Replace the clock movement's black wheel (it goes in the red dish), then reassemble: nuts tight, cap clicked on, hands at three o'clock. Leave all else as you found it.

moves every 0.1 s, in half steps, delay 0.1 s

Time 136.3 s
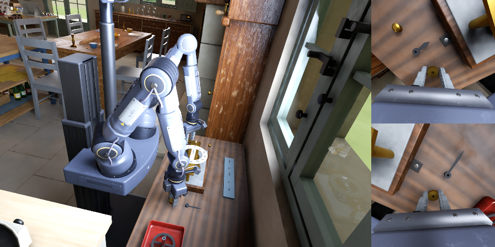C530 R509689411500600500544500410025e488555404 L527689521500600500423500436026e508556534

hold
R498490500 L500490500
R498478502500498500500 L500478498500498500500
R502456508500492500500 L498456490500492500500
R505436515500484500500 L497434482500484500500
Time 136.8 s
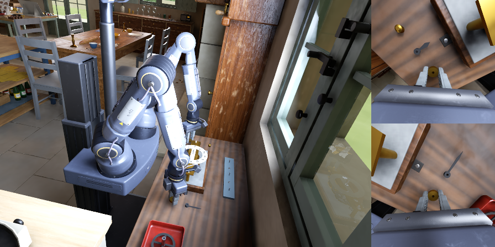C530 R509685411500600500547500411025e483553403 L528685520500600500425500434025e504553536

R509416525500476498500 L499414474500476500500
R510410533500468500500 L499408465500470500500
R518418541500466500500 L503418453500466500500
R526432550500466500500 L509434441500464500500
R538458562500466500500 L517458428498464500500
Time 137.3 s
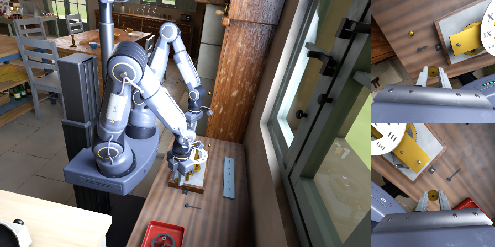C530 R513664421500600500568500427025e466547400 L529664510500600501445501416025e486547539

R547478572500466500500 L523478416498466500500
R543496567500470500500 L522498424500472500500
R535504554500476500500 L518506435500478500500
R518508531502486500500 L509508462500486500500
R507506515502492500500 L503506483498490498500
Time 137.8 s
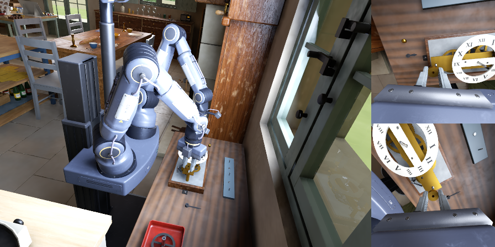C530 R523663435500600500584500445025e476549406 L534663493499600501466500406025e494547529

R501504504500464500500 L499502496500462498500
R500502500500424498500 L498500500500420500500
R500500498500398498500 L498500500500394500500
R498498498500392500500 L498500500500386500500
R498498500500390500500 L498498500500384500500
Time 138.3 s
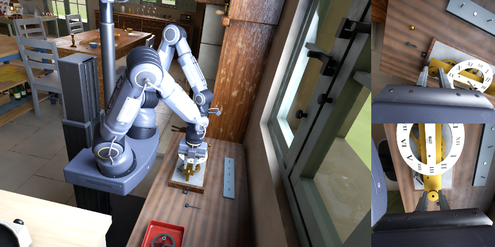C530 R523664435500600500600500507025e478550402 L534663493500600500533500406025e492547525

R498498500500392500500 L500498500500386500500
R498500500500390500500 L500498500500384498500
R498500500500390500500 L498500500500384498500
R498498500500388500500 L496500501500382500500
R498498500500390498500 L498498500500384500500
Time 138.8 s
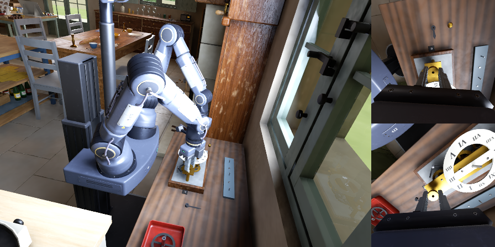C530 R523663435500600500541500591025e480553396 L534664493500600500599500490025e489545518

R498498500500392498500 L498498500500386500500
R498500500500394500500 L498498500500384500500
R498498500500426500500 L498498500500386500500
R498498500500466500500 L498498500502388500500e480504441
R498498500 L498498500500422500500
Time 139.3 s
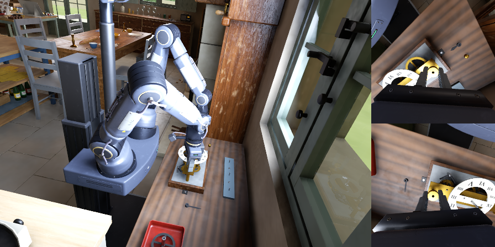C530 R523663436500600500480500598025e481556391 L534663493500600500568500573025e485545507

L500498500500466500500
hold
hold
hold
R498502500 L496502501e498502488
R498506500 L496506501e499504482
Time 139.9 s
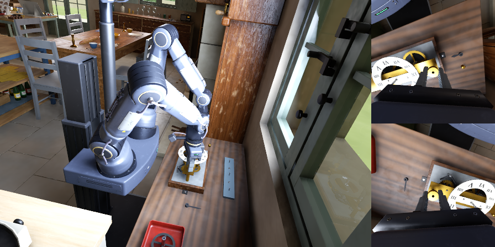C530 R523664435500600500480500598025e481556391 L534663493500600500556500583025e484545503

R498508500 L498508500e500506480
R498508500e505500507 L498508500e503504483
R498508500 L498508502e506504487
R498506502 L498508502
R498504502
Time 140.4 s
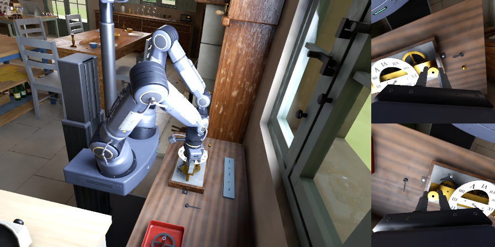C530 R523666435500600500480500598025e483556392 L534666493500600500556500583025e485547500

hold
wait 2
L498500500
hold
R498502500 L498504500
R498506500 L498506500
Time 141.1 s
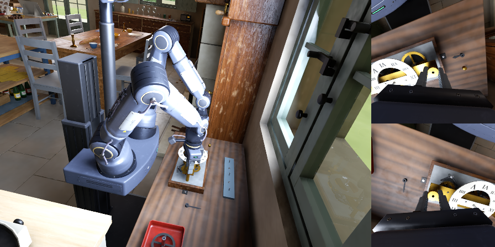C530 R523667435500600500480500598025e483556392 L534667493500600500556500583025e485547499

hold
R500500502500516500500 L498502500500516498500
R500502502500560500500 L498502500500560500500
R500502502502598500500 L498502500500598500500
R500502502502618500500 L498502500500618500500
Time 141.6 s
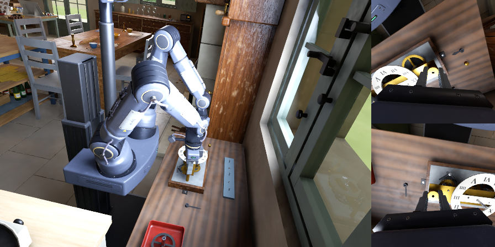C530 R523667435500600500516500599025e483555394 L534667493500600500582500557025e487546503

R500502502500618500500 L498502500500618500500
R500502502500618500500 L498502500500618500500
R500502500502618500500 L498502500500618500500
R498502500500620500500 L498502500500620500500
R498502500500620500500 L498502500500620500500
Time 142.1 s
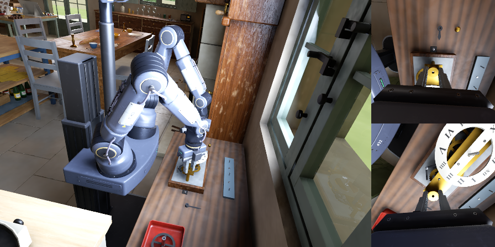C530 R523667435500600500594500535025e481552401 L534667493500600500590500457025e491546515

R498502500500618500500 L498502500500618500500
R498502500500618500500 L496502501500618500500
R498502500500620500500 L496502501500618500500
R498502500500618500500 L496502501500618500500
R498502500500620500500 L496502501500620500500
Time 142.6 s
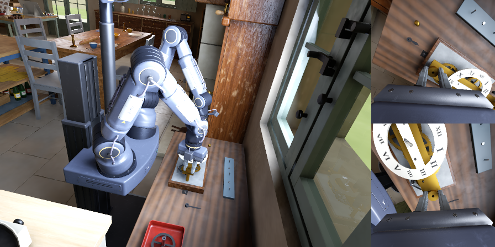C530 R523667435500600500571500429025e479550409 L534667493501600500498500400025e495547523

R498502500500618500500e494492542 L496502501500618500500
R496502501500618500500 L496502501500618500500
R496502501500618500500 L496502501500618500500
R496502501500618500500 L496502501500618500500
R496502501500620500500 L498502500502620500500
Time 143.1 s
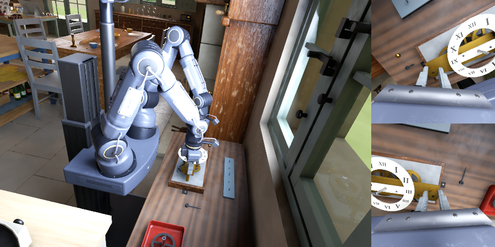C530 R523667435500600500475500403025e477548418 L534667493500600500413500450025e498549530

R496502501500618500500 L498502500502618500500
R496502503500620500500 L498502500500620500500
R496502503500620500500 L498502500500620500500
R496502503500618500500 L498502500500618500500
R496502503500620500500 L498502500500620500500
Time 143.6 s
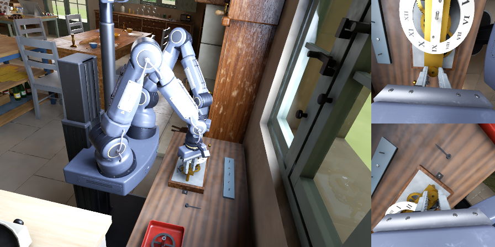C530 R523667435500600500407500463025e475547429 L534667493500600500409500541025e501552536

R496502503500618500500 L498502500500618500500
R496502503500620500500 L498502500500620500500
R496502503500620500500 L498502500500620500500
R498502502500620500500 L498502500500620500500
R498502502500618500500 L498502500500618500500
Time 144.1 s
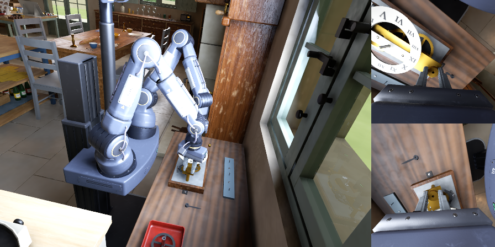C530 R523667435500600500429500570025e473549443 L534667493500600500500500600025e504555541

R498502502500618500500 L498502500500618500500
R498502502500600500500 L498502500500600500500
R498502502500558500500 L498502500500558500500
hold
hold
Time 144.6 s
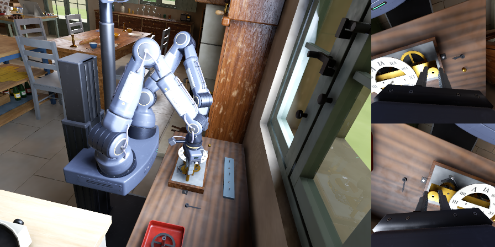C530 R523667435500600500477500597025e472552454 L534667493500600500554500584025e506557545

R498498500 L498498500
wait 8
R498498500500500500512 L498498500500500500512
hold
hold
hold
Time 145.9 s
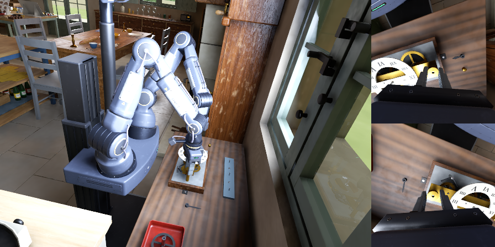C530 R523667435500600500477500597037e472552454 L534667493500600500554500584025e506557545

R498500498
hold
R498500498500480500500 L498500498500480500500
R498502500500436500500 L498502498500436500500
R500502500500400500500 L498502498500400500500
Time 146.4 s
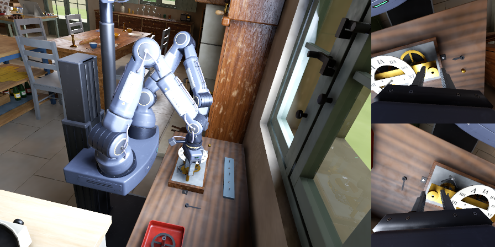C530 R523667436500600500450500587037e472551451 L534667493500600500527500596037e505556544

R500500500502386500500 L498500498500386500500
R498498500502382500500 L498498498500382500500
R498498500500384500500 L498498498500382500500
R498498500500384498500 L498498500502384500500
R498498498500384500500 L498498500502384500500
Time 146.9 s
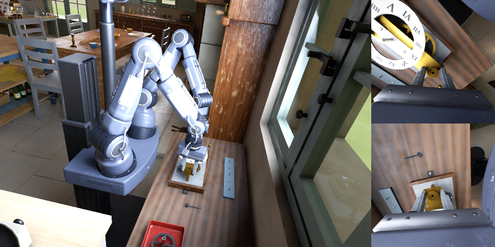C530 R523667436500600500400500501037e474548436 L534667493500600500431500572037e503553538

R498500498500382500500 L500498498500382500500
R500500500500382500500 L500500500500382500500
R498498500500384500500 L498500500500384500500
R498498498500386500500 L498498500500384500500
R498498498500384500500 L498498498500382500500
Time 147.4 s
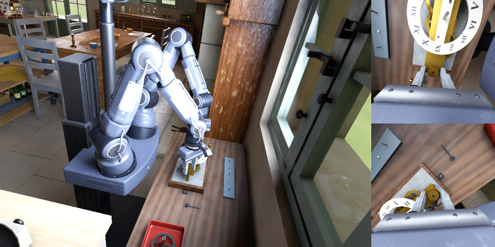C530 R523667436500600500440500420037e476547423 L534667493500600500401500487037e500551533

R498500500500382500500 L498498498500382500500
R498498500500382500500 L498498500500384500500
R498498500500382500500 L498498500500382500500
R498498500500386500500 L498500500500384500500
R498498500500386500500 L498500500500384500500
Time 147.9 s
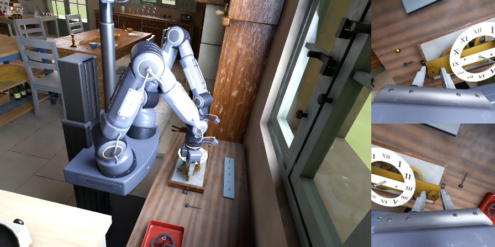C530 R523667436500600500548500412037e478549413 L534667493500600500470500405037e497549527

R498500500500382500500 L498498500500382500500
R498500500500380500500 L498498500500382500500
R498498500500382500500 L498498500500382500500
R500498498500384500500 L498498500500382500500
R500498498500386500500 L498498500500384500500
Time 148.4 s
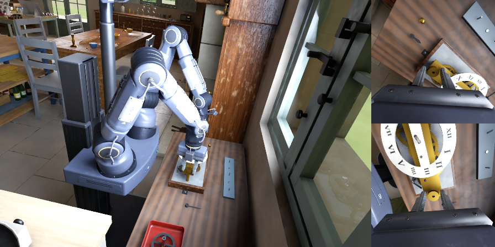C530 R523667435500600500600500498037e480551404 L534667493500600500568500427037e494547520

R498500500500382498500 L498500500500382500500
R498500500500384498500 L498500500500384500500
R498500500500384500500 L498498500500386500500
R498498500500384500500 L498498498500386500500
R498498500500382500500e506510478 L500498500500382500500
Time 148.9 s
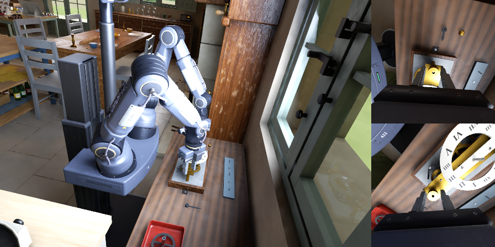C530 R523667435500600500552500585037e482554396 L534667493500600500598500522037e490546511

R498498500500384500500 L498500500500384500500
R498498502500384500500 L498498500500384500500
R498498500500404498500 L498498500500404500500
R498500500500446498500 L498498500500448500500
R498500500 L498500500500484500500
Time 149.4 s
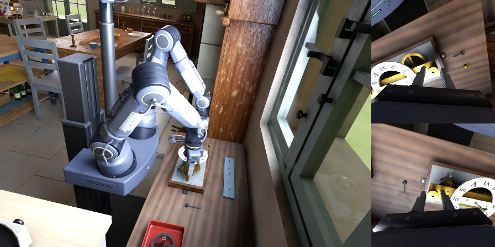C530 R523667435500600500480500598037e483557392 L534667492500600500556500583037e486547501

hold
hold
R498498500500502500463 L498498502500502498463
R498498500500508500500 L498498502500508498500
R498498500500546500500 L498500500502546500500
